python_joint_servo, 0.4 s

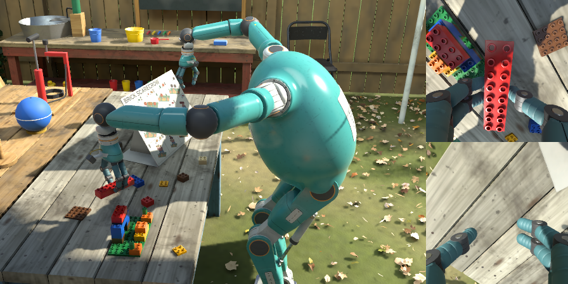R joints 114 93 -95 87 105 -79 -36, 525 -457 150, 1 0 -100, 61 79 1, 54, tips 0 -36 146, 12 35 147, -12 35 146. L joints 84 91 -60 81 -83 89 -21, 513 500 128, -4 2 -100, 85 -53 -5, 25, tips 0 21 145, 12 -21 146, -12 -22 146. Torso joints 391. Base. Camera -51 1692 887, 18 -88 -43, -98 -21 0
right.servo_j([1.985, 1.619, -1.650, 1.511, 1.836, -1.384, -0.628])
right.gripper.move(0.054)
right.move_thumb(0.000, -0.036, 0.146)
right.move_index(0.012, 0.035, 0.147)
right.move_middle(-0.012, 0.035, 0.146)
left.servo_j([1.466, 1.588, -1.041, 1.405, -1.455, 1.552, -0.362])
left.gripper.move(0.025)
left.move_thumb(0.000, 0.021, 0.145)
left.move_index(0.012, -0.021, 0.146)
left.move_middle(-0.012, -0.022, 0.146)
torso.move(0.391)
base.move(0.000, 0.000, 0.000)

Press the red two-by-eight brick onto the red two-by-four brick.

right.gripper.move(0.053)
left.servo_j([1.430, 1.651, -1.038, 1.362, -1.412, 1.551, -0.172])
left.gripper.move(0.011)
left.move_thumb(0.000, -0.005, 0.132)
left.move_index(0.012, 0.000, 0.138)
left.move_middle(-0.012, -0.001, 0.139)
